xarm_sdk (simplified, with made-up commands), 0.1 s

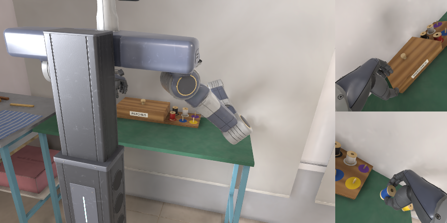R 616 -312 97, 14 -2 -99, 98 -12 14, 27, tips 15 24 124, 24 66 126, 7 66 126, -11 43 56, -22 42 51. L 562 212 163, 11 0 -99, -97 24 -10, 45, tips 15 -16 125, 20 -77 125, 4 -76 125, -12 -77 121, -27 -79 109. Base. Camera -645 -347 631, 89 21 -40, 24 -97 4
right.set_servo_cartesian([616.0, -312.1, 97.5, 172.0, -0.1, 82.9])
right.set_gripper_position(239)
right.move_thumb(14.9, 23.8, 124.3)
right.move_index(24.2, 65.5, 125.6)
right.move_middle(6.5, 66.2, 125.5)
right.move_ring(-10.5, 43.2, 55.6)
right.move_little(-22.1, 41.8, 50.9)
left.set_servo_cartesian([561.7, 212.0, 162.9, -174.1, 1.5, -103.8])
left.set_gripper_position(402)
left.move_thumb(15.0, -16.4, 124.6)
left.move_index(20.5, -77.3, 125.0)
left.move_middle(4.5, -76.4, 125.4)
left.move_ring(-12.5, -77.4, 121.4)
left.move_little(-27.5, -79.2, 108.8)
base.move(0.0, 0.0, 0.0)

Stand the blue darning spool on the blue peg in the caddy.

right.set_servo_cartesian([619.2, -276.0, 106.5, 172.0, -0.1, 84.9])
right.set_gripper_position(111)
right.move_thumb(15.9, 34.6, 122.3)
right.move_index(23.4, 61.0, 124.5)
right.move_middle(5.5, 60.2, 123.5)
right.move_ring(-10.8, 43.5, 55.5)
right.move_little(-21.6, 41.8, 50.8)
left.set_servo_cartesian([561.6, 212.0, 162.9, -174.1, 1.4, -103.8])
left.set_gripper_position(400)
left.move_thumb(15.2, -16.0, 124.8)
left.move_index(20.5, -77.7, 125.3)
left.move_middle(4.5, -76.3, 125.4)
left.move_little(-27.6, -78.7, 108.9)
